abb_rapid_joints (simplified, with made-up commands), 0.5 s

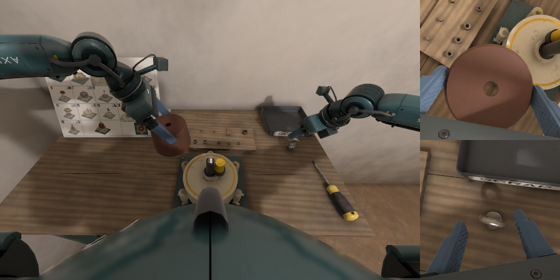R joints 100 70 -113 110 -101 54 24, 490 -318 91, 38 13 -91, 34 -94 1, 56. L joints 115 50 -111 117 -70 58 -12, 420 115 196, 11 -41 -91, -96 -29 2, 99. Torso joints 385. Base. Head 0 49. Camera 108 0 490, 66 0 -75, 0 -100 0
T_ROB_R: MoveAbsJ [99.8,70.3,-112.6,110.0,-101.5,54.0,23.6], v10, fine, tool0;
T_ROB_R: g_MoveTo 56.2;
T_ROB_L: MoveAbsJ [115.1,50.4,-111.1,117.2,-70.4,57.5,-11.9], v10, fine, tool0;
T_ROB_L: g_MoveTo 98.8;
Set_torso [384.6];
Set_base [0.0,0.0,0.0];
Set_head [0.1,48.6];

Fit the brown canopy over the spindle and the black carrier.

T_ROB_R: MoveAbsJ [99.6,70.3,-112.7,110.0,-101.6,53.7,23.7], v10, fine, tool0;
T_ROB_L: MoveAbsJ [124.2,36.5,-104.6,122.7,-66.1,56.8,9.0], v300, fine, tool0;
T_ROB_L: g_MoveTo 89.1;
Set_torso [386.2];
Set_base [-0.1,-0.1,0.0];
